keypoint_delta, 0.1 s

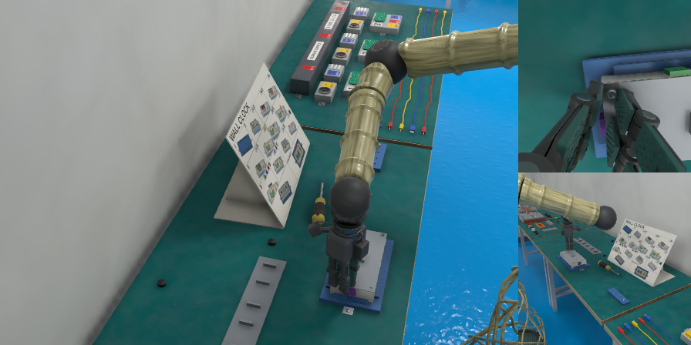R 191 1041 1044, 1 100 -1, 63 0 78, 16. Base. Camera 1105, 0 58 81, 100 0 0

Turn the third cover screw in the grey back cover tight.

R503499507516500492487500506 B500500500
